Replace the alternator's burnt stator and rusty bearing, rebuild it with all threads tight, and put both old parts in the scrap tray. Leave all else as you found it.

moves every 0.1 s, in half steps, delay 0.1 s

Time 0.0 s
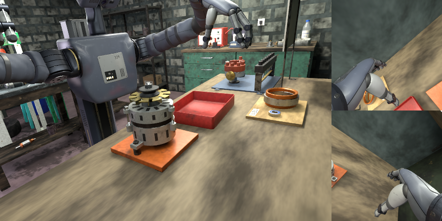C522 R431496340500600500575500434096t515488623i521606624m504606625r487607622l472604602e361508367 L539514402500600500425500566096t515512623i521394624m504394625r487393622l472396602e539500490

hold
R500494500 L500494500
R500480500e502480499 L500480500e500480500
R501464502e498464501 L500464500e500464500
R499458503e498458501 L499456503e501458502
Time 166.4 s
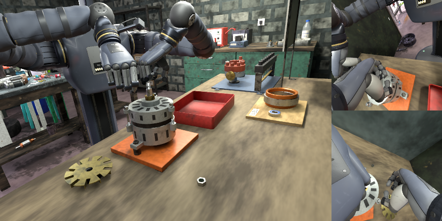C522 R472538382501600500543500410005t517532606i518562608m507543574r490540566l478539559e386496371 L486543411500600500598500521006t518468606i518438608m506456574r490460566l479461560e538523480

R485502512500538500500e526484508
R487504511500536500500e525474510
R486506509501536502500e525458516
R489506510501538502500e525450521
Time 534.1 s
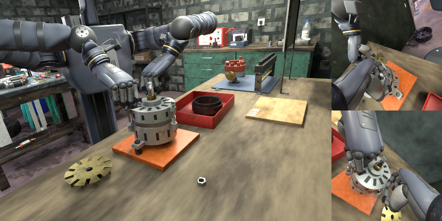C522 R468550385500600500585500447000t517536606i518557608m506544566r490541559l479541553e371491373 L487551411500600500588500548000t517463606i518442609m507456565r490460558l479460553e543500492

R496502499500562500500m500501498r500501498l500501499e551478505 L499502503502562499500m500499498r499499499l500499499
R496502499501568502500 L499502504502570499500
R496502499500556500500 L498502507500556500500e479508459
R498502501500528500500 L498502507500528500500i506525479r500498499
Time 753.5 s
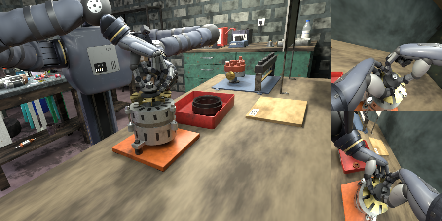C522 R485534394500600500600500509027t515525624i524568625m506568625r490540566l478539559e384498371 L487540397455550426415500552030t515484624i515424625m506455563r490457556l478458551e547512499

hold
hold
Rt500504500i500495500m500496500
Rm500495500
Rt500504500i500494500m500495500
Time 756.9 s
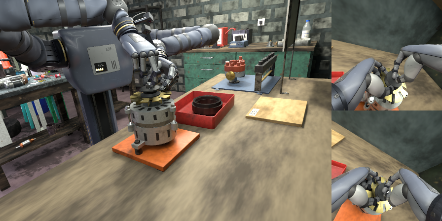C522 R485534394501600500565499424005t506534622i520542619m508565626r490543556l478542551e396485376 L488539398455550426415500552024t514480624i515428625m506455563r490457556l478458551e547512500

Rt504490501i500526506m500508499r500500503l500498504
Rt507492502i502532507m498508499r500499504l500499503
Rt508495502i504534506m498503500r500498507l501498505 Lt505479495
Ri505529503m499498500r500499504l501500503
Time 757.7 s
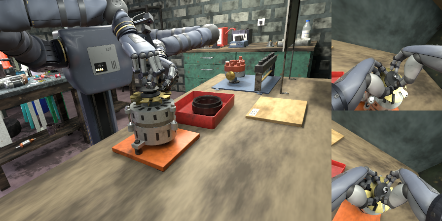C522 R485534394500600500565500424035t514523624i524577625m507571625r490541563l478540557e395485376 L488539398455550426415500552024t515480624i515428625m506455563r490457556l478458551e547512500

Rr500500501l501500501
Rr500499501
hold
R497502497r500499501l500499501
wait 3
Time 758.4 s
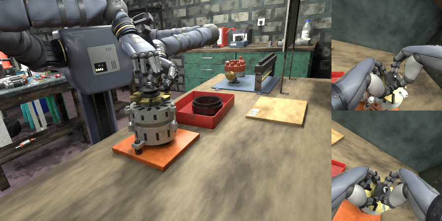C522 R485534394500600500565500424033t514523624i524570625m507570625r490540566l478539560e395485376 L488539398455550426415500552024t515480624i515428625m506455563r490457556l478458551e547512500

Lt502489498i501511498
Lt499500500i500501500
Lt500501500i500499500
Lt501502500i501498500
Lt501503500i500497500
R499500498 Lt501507500i500493500m500501503r500501502l500501501
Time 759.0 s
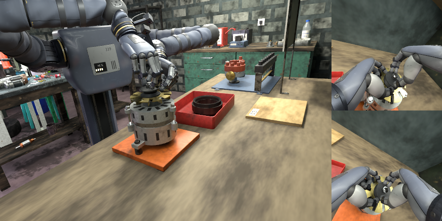C522 R485535393500600500565500424033t514523624i524570625m507570625r490540566l478539560e395485376 L488540398455550426415500552029t514484624i515424625m506455563r490457556l478458551e547512499

Lt502513500i501487500m500501506r500504503l501502505
Li501487500r500502506l500501503
Lt500505500i500494500m500500506r500501504l501502503
Lm500500505r500500503l501502503
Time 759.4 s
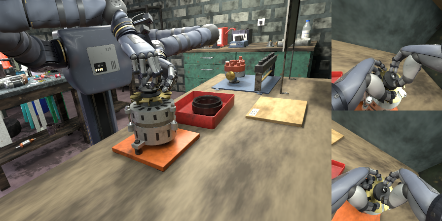C522 R485535393500600500565500424033t514523624i524570625m507570625r490540566l478539560e395485376 L487540397455550426415500553048t515496624i515410625m506456568r490460560l478460555e547512499

R497488499t501491500i500509500m500509500 L505494509i500502500m500501505r500500502
R492464495 L516482526t500499500r500500502
R474452482500498500500e465480502 L527470539r500500502l500500502
R448458463500492500500 L533468545r500500502
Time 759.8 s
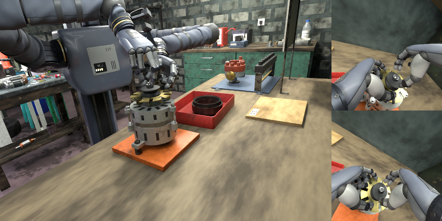C522 R483530392500600500565500424048t515516624i524578625m507578625r490540566l478539560e394484376 L490537401455550426415500552046t515495624i515412625m506457574r490460563l479462557e548511502

R436470451500490500500 L529474539501502497500r500500502e508474563
R440482452500490500500 L521482522506504494500l500499501e503470544
R451488458500492500500 L515486512509506490500
R455490463500492500500 L517488511509506490500
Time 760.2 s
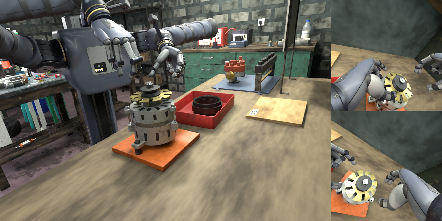C522 R471524382501600500570500429050t515514624i524579625m507579625r490540566l478539560e378484375 L495532408455554429416501554046t515495624i515412625m506457574r490460565l478461559e549506515

R455490465501492502500 L517490513509508490500
R453490464501494502500 L517490511510508488500
R452488462500494500500 L516488509510508488500
R452488462500492500500e446510509 L516488509510508488500
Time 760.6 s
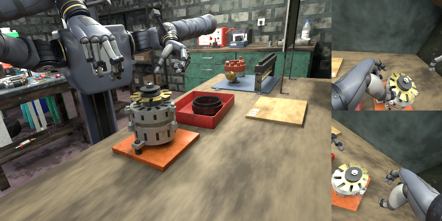C522 R461522374500600500574500433050t515514624i524579625m507579625r490540566l478539560e366488374 L499530411456562435419504559046t515495624i515412625m506457574r490460566l478461560e549501520

R445488458500492500500 L521488511514510484500
R432484448498490501500 L529486515516514479500
R432484446500490500500 L532482518519516476500
R444490456500492500500 L532480518521516475500e490466520
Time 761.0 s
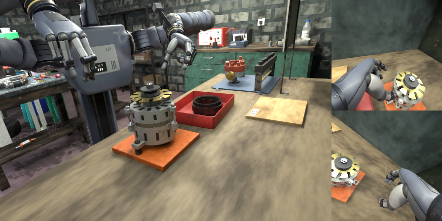C522 R448519364500600500579500438050t515514624i524579625m507579625r490540566l478539560e352492376 L505528414460574447426507567046t515495624i515412625m506457574r490460566l478461560e548497524

R465496474 L534482518521516475500e489464517
R488498490500498500500 L536482517521518475500e491474512
L537482519523518475500
L534482518523516475500
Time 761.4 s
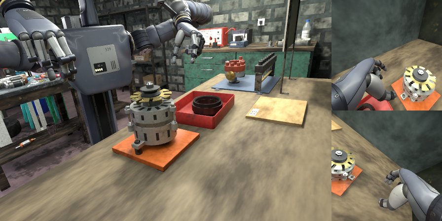C522 R441518359501600500581500441050t515514624i524579625m507579625r490540566l478539560e345496378 L512524418469588464436509577046t515495624i515412625m506457574r490460566l478461560e546490528

L531484516521516475500
L531484516521518475500
L532482518521518475500
L534482518521516475500
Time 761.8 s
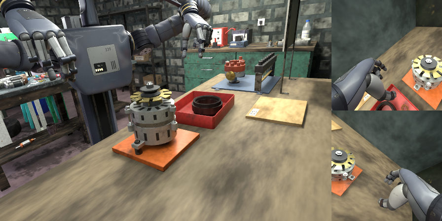C522 R441518359500600500580500441050t515514624i524579625m507579625r490540566l478539560e345496378 L520521423483597483448506585046t515495624i515412625m506457574r490460566l478461560e545486528

L532486518521516475500
L529486515520516478500
L521488511514512484500
L510494505505504492500
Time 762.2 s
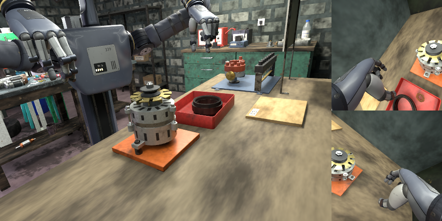C522 R442518359500600500580500441050t515514624i524579625m507579625r490540566l478539560e346496378 L527518427498600499459500591046t515495624i515412625m506457574r490460566l478461560e544483527

hold
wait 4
R501498502
hold
hold
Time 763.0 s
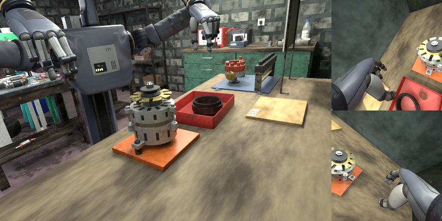C522 R442518359500600500580500441050t515514624i524579625m507579625r490540566l478539560e346495378 L528517428500600500460500592046t515495624i515412625m506457574r490460566l478461560e543483526

hold
hold
hold
hold
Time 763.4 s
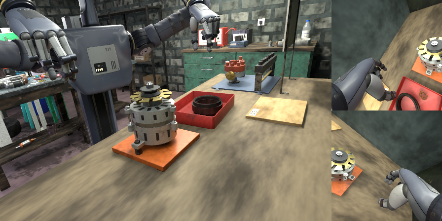C522 R442517359500600500580500441050t515514624i524579625m507579625r490540566l478539560e346495378 L528517428500600500460500592046t515495624i515412625m506457574r490460566l478461560e543483526

hold
hold
hold
hold
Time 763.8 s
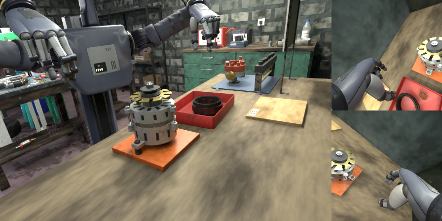C522 R442517359500600500580500441050t515514624i524579625m507579625r490540566l478539560e346495378 L528517428500600500460500592046t515495624i515412625m506457574r490460566l478461560e543483526

done
